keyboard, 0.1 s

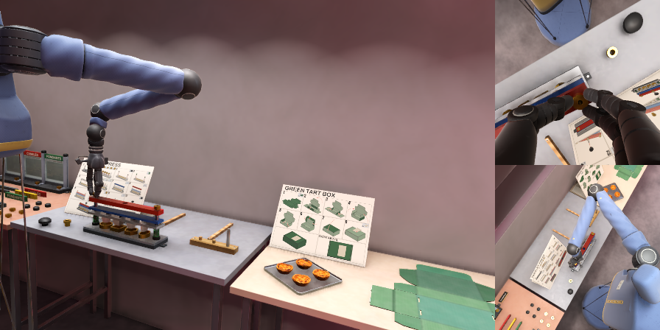R -649 439 1562, 0 100 0, -60 0 80, 14, tips 0 -18 176, 15 19 178, -15 19 178. Base. Camera 1419, 1 17 99, 100 -7 0

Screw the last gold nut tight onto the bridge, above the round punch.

> a1 e11 x14
